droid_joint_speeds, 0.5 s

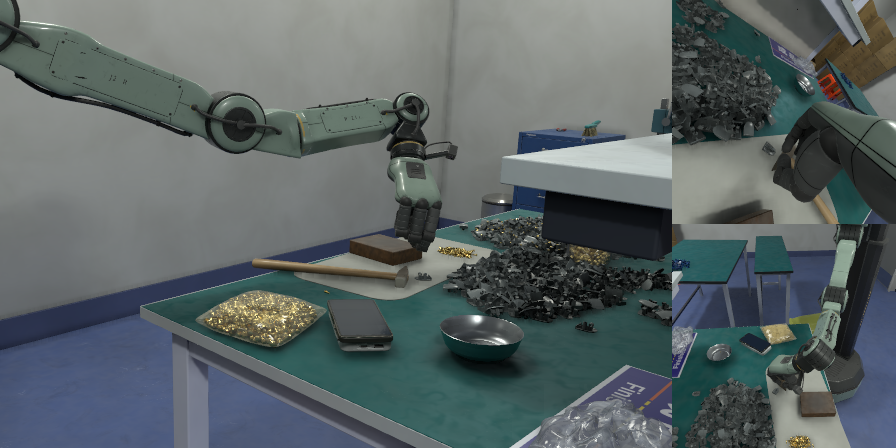R joints -21 63 36 -36 -110 94, 762 140 51, -10 0 -100, 11 -99 -1, 0, tips 22 44 128, 24 69 130, 8 52 89, -14 49 79. Torso joints 458. Camera 554 -1071 370, 5 97 -22, 100 -4 4

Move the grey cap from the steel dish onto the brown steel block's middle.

[0.06, -0.02, -0.08, 0.01, 0.11, 0.02, 1.00, 0.000, 0.000, 0.000, 0.000, 0.000, 0.000, 0.000, 0.000, 0.000, 0.000, 0.000, 0.000, 0.000]
